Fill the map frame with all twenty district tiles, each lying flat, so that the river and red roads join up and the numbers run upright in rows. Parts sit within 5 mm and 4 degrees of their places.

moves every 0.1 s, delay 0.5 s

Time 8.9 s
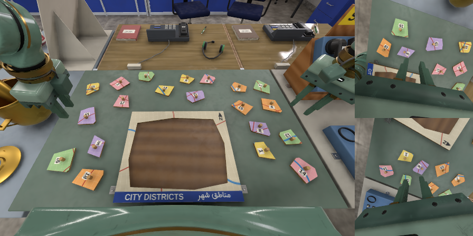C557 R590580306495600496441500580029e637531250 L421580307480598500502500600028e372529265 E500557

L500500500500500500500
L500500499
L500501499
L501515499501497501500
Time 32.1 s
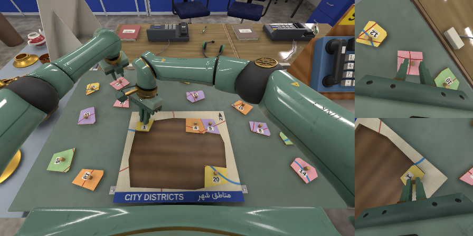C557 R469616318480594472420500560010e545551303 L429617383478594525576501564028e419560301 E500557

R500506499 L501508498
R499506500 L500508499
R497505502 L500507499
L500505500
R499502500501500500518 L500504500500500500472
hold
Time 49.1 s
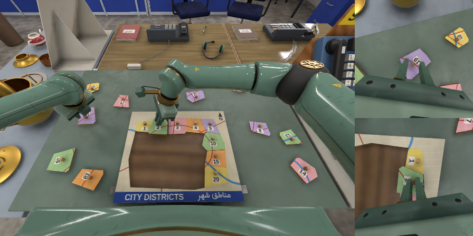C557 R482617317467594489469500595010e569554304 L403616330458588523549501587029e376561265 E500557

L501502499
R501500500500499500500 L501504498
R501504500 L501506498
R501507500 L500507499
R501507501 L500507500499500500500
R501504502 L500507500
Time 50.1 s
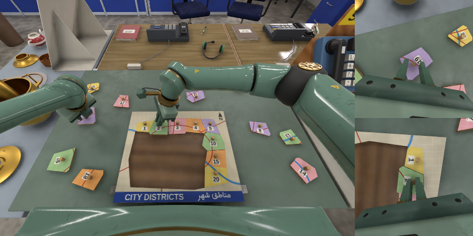C557 R482619318468594489469500595010e569555304 L403620329458588522549501587029e376562265 E500557

hold
R501498500 L500498500
R501489500 L500489499
R502479499 L501480498500499500500
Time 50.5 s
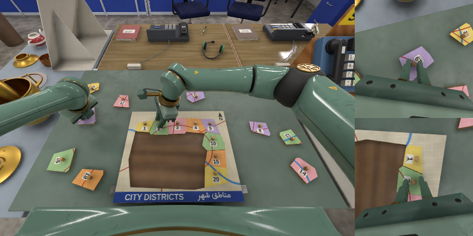C557 R482620318468594489469501595028e569555304 L404622329458588522549501587011e376563265 E500557

R509476496500499500500 L505476494500494500500
R519479493500497499500 L512478489499487500500
R533487488500494499500 L522484480499478499500
R545495483500492498500 L530490472499470500500
R555499480501491498500 L538495466499464500500
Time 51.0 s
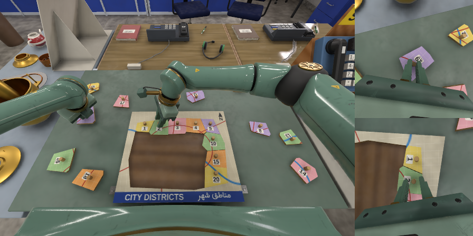C557 R483616318468594489469501595028e570553304 L404618329459588522549501587011e376561265 E500557

R560500478501490498500 L543498463499460500500
R562500477501490498500 L547499461499459500500
R562500477500490497500 L549499461499458500500
R561500478500490497500 L552499463499459500500
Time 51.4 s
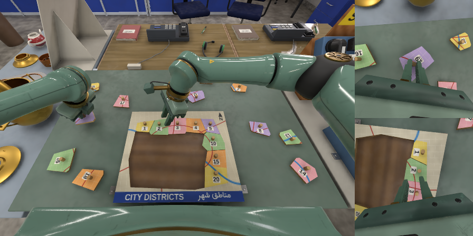C557 R495610314470594487462500592028e582548303 L412611321455589510523501597011e379558272 E500557

R562500478501490497500 L555499464499459500500
R563500478501490497500 L558499466499459500500
R563500478501490497500 L560500467499458499500
R562500479501489497500 L562500469500458499500e524507513
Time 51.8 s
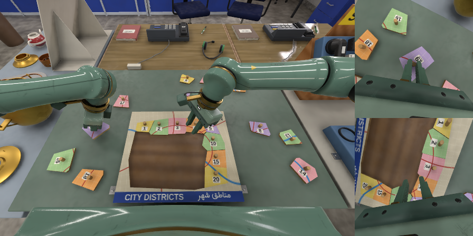C557 R517610306473595486451499587028e598546297 L428610308455589488474500597011e386551283 E500557

R562500479501489498500 L563500472500459499500e523511511
R562500479501490498500 L565500474500459499500e523512510
R563501479501490497500 L566500477500459499500e523512509
R562501479501490497500 L565499480500459499500
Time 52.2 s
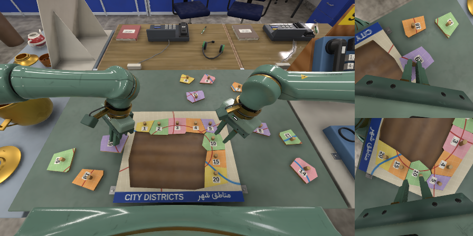C557 R542610297478596484439499579028e618541282 L451610294469588465425500567011e398546294 E500557

R561500480501490497500 L564499483500460498500
R560500480501490497500 L561499486500461498500
R558501481501490498500 L555500488500465498500
R551506483501491498500 L545504491500471498500e520511503
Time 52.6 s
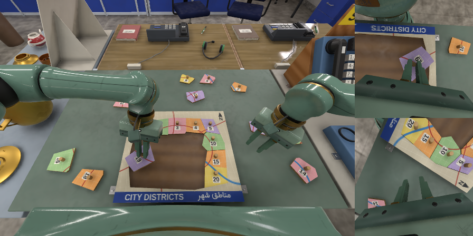C557 R571610287483597484427499568028e636538253 L481610282496589454400499507011e411550300 E500557

R543510486501493498500 L535508494500477499500e517514501
R532513490500495498500 L523511497500484499500e512513499
R523513493500496498500 L515512498500490499500
R513510496 L508510499500495499500
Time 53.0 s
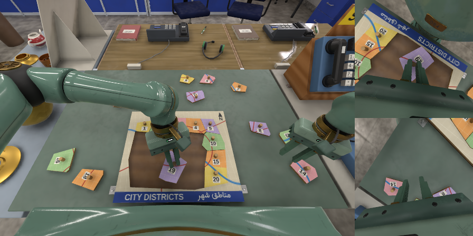C557 R592610280487598484419499559028e640539234 L503610276518589457408499460011e419552303 E500557

R506506498 L502506500
R502503499 L500503500
hold
hold
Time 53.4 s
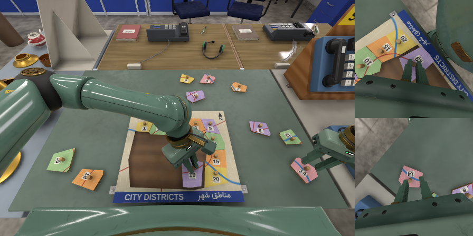C557 R608614275490598484414499551028e639540219 L515614274530589464424499435011e427557303 E500557

hold
R499502500 L499500500
R500504500501500500500 L499501500
R500506500 L499504500500499500500
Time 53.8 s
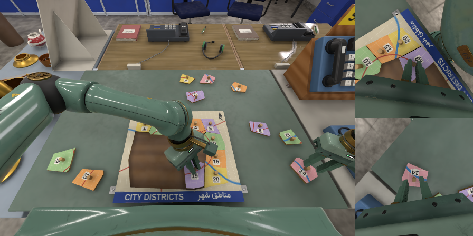C557 R611617274491598484413500550028e639539218 L517616274531588465426500433011e428559303 E500557

R500507500 L500507500
R500507499 L502507498
R500507499 L504504497
R500505499 L503502498
R500503500500500500472 L501501499500500499518
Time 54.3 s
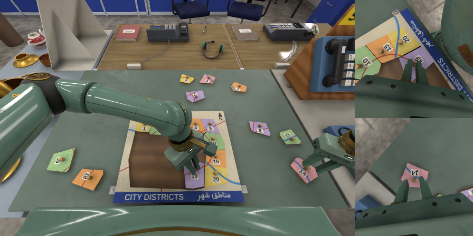C557 R611618274491598485413500550028e639539218 L517617274531588465426500433011e428559303 E500557

L500501499
hold
hold
R500499500 L500498500
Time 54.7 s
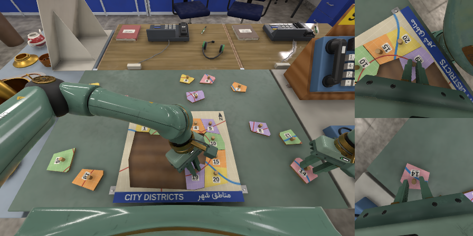C557 R611621274491598485413500550028e639539220 L518619273531588465426500432011e429561302 E500557

R499490500e499502495 L500489500
R497479500500499500500e499502493 L498480499500501500500
R490475501500497500500e500501496 L491476497500505500500
R480478502500494500500 L482479495500511500500
R464484505500490500500 L470488492499519500500
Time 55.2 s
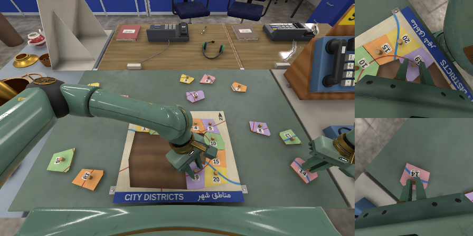C557 R611622274491598485413499550010e639539220 L518620273532588465426500432029e428562302 E500557

R449489507500487500500 L458495490498526500500
R440495509500484500500 L448500488498531500500
R434498509500483501500 L441500488498534499500e470498490
R433499510500482501500e484495580 L439500490497535500500e471497489
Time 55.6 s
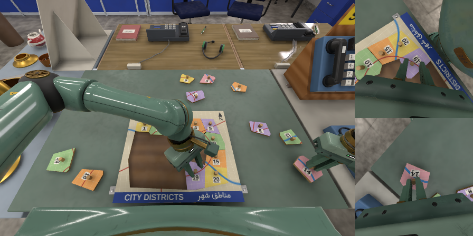C557 R608614275491598485412499548010e639540219 L515612272531588464423501436029e426556304 E500557

R432499510500482501500 L437500492497535501500e473494490
R433499510500482501500 L438500494497535501500e476491491
R432500510500482501500 L437500496497536501500e476490490
R432500511500482501500 L437500498497536502500e477489489
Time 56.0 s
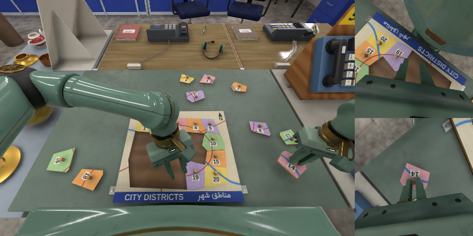C557 R590610277495599484405500532010e640539233 L500610269518587455407500464029e418554302 E500557

R432500510500482501500 L437499500498535502500e478489487
R436500510500483501500 L440499503498535503500e478490487
R442501509500485501500 L443500504498533503500
R452505508500487502500 L451504505498530503500
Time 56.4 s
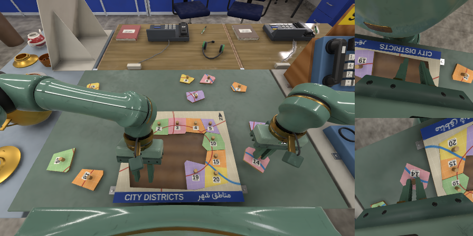C557 R563610281500598482400501506010e629538267 L475610266494586449401501512029e406552297 E500557

R462510506500490501500 L460509505499525502500
R475513505500493501500 L471512505499518502500
R484513503501496501500 L479512504500513501500
R493510502 L488509502500508501500
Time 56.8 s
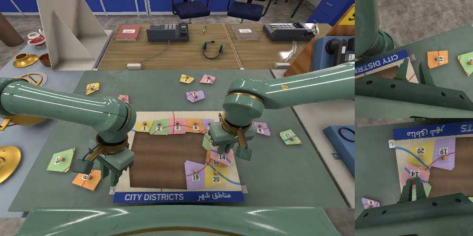C557 R536610286505598483402501481010e604539294 L449610266469584456419501558029e395548292 E500557

R498506500 L495506501
R500503500 L499504500
hold
R500500500
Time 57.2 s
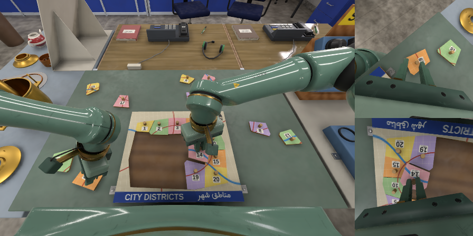C557 R519615289506598483406500465010e585542303 L431614269452582469446501584029e387548284 E500557

hold
hold
R501500500499500500500 L500501500
R501501500 L501504500
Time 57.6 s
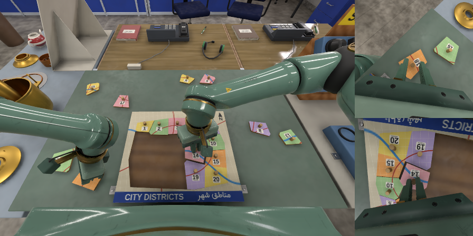C557 R518617289506598484406500465010e584543303 L429616270450582471450500587029e386550284 E500557

R500504500 L501506499501500501500
R501507499 L500507499
R503506497 L500507499e500509498
R506504495 L500507500
R505503496 L500506500
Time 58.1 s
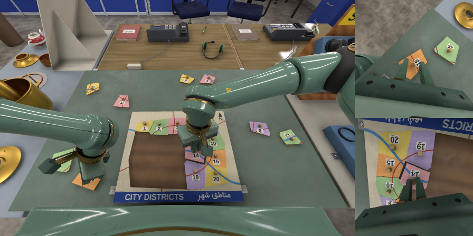C557 R518617290506598483406499465010e585544303 L429617270450582471450500587029e387550284 E500557

R502502498500500500518 L500503500500500500471
hold
R500500500
hold
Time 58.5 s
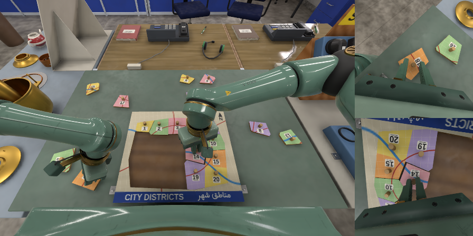C557 R519620289506598483406499465010e585545302 L429620269449581472450499587029e387552284 E500557

R500498500 L500498500
R500489500 L500490499
R500479501500501500500 L501480499
R500476504499506500500 L503476499500498500500
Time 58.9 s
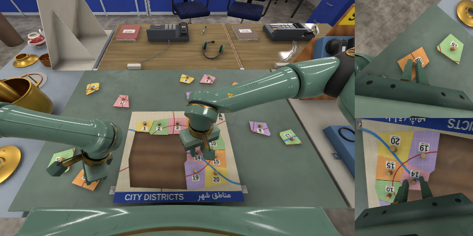C557 R520620288506598483406499465028e586545302 L429621270449581472450499587011e387554284 E500557

R499479510498513500500 L506478498500494500500
R498487520496523499500 L514484495500487500500
R497494528495532499500 L522491493500481500500
R495499534494538500500 L532496492499474500500e511503509
R493500538494540501500 L538498492499469500500e511507508
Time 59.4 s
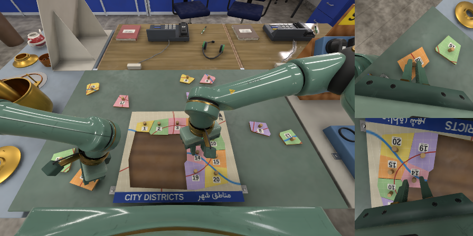C557 R520615289506598483406499466028e587541302 L429616270450582472450499587011e387548285 E500557

R491500542494542502500 L542500493500467500500e509509507
R490500545494543503500 L544500495501466499500
R490500547495542504500 L545500497500466499500
R489500549496542504500 L546500498500466499500
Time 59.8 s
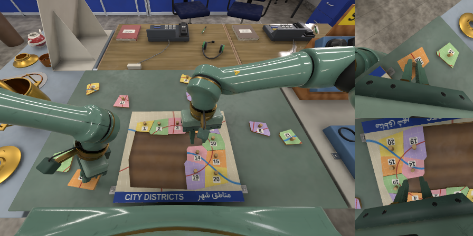C557 R519610296500597477400499496028e589542301 L435610268455582464436499577011e389545287 E500557

R489500552497543505500 L547501500500466499500
R490500556498543506500 L546501503501466499500
R492499558499542506500 L546500506501466499500
R494499561500543507500e488516500 L546499508501466499500
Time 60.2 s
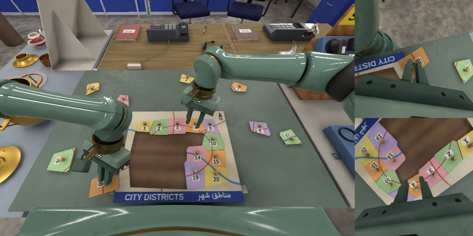C557 R515610316480594473419500559028e590549300 L454610265478582447407499536011e395549291 E500557

R497499563501542507500 L545499510501466499500
R499500564502542507500 L543500511500467498500e506512501
R502500564503542506500 L538501511500470498500e506513501
R505500563504541506500 L532503511501474499500e507511501
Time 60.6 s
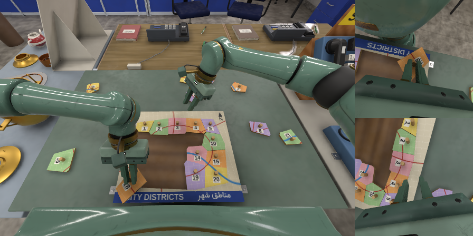C557 R511610335463591484461501592028e589553300 L470610265502582443400499495011e398551293 E500557

R507502555504535505500 L524507509501480499500e506510500
R508506544504529503500 L518511507500485499500
R506510533504522502500 L511513504500490499500
R504510524504516501500 L505511503501495500500
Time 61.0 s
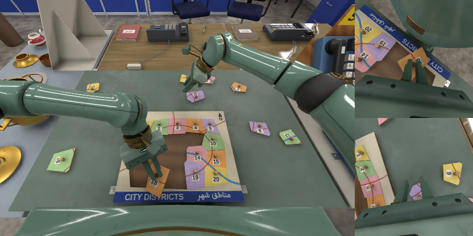C557 R509610361452587509521502598028e582559300 L489610269528582451414499449011e401554294 E500557

R503509514503509500500 L502508501501498500500
R501505506 L501505500
R499502501
R499501500501500500500
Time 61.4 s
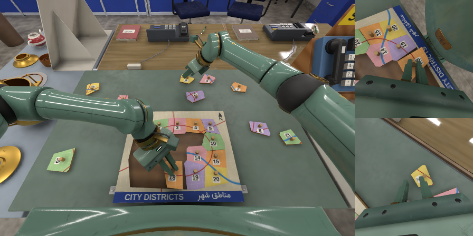C557 R512612384458584535566502575028e572560302 L500613272542582461433499426011e404559295 E500557

hold
hold
hold
R500501499 L499499498
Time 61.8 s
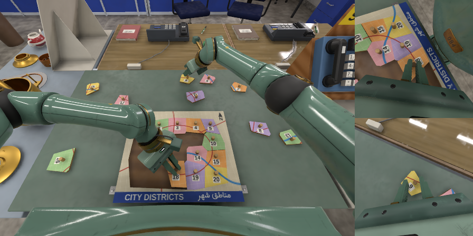C557 R514616391463582543577501564028e566561302 L501616273544582464437500423011e405561294 E500557

R501503499 L499500498499499500500
R501506500 L499503498
R500507500 L500507499
R499508499 L502507499
R500507499 L503504498
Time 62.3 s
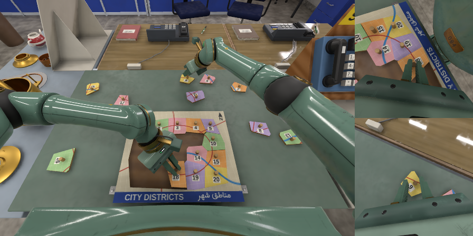C557 R514616391463582544577501564028e566562302 L501617273544582464436500423011e405561294 E500557

R500505500 L502502498
R500502500500500499471 L501501499500500500518
L500501499
hold
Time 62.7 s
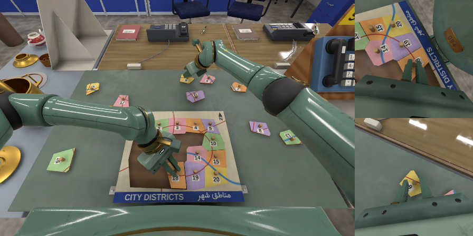C557 R514619391463582544577501564028e565563302 L501618273544582464437499422011e405562293 E500557

hold
R500498500 L500498500
R500489499 L500489500
R500479498 L498479499500501500500
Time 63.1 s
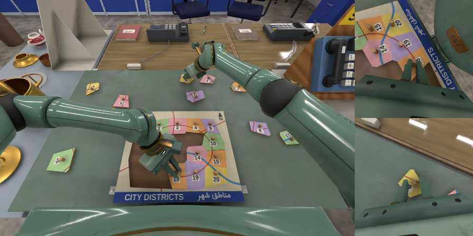C557 R514621391463582543577501564020e564563302 L502620272544582464437499422025e405563293 E500557

R501475492500499501500 L492476497500506500500
R500478483500498501500 L482480495500512500500
R501484471500496500500 L468488493500521500500
R501490460500494500500 L455496492500529500500
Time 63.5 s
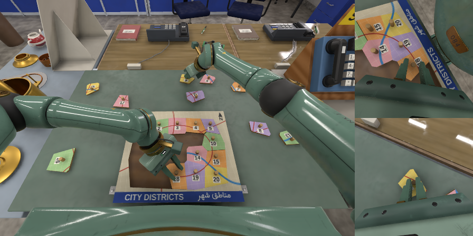C557 R514620391463582544577500564011e565563302 L502618272544582464437499422029e405563294 E500557

R502496451499493500500 L445500492500535500500
R502499447499493500500 L439500493500538501500
R501501446499493500500 L436500495499539501500e482489489
R501501446499492501500 L434500498499539501500e483490488
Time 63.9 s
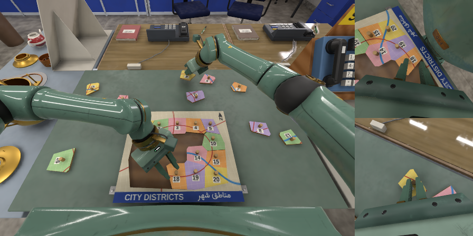C557 R514611384462582543575500566011e577561301 L494610271538582457425500434029e401556294 E500557

R502500446499492501500 L434500501499540501500
R502500445499492500500 L434500504500540501500
R502501445499492500500 L435500507500540501500
R501501446499492500500 L435500510500540501500
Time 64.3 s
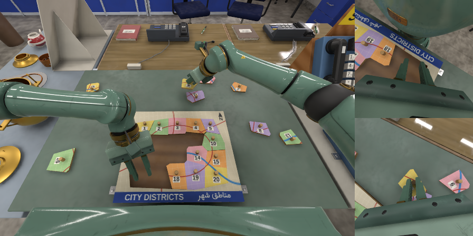C557 R515610363459582540569499573011e593563295 L470610268512582444402500480029e392551289 E500557

R502501446499493500500 L436500514500540501500
R502500446499493500500 L438500516500540502500e481496477
R502500448499493500500 L442500518500540502500e480500473
R502501453499493500500 L447501519500538501500
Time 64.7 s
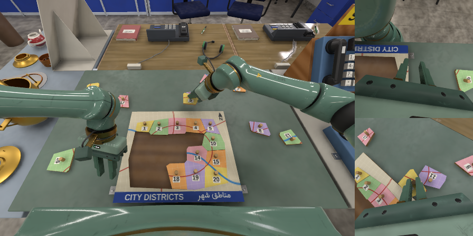C557 R516610341454582535560500580011e605564287 L442610270481582446406501535029e385546283 E500557

R502505460499494500500 L455505519501533501500
R501509469500496500500 L464509516501527501500
R501512480500497500500 L473511513501521501500
R500513488 L481511509500515501500
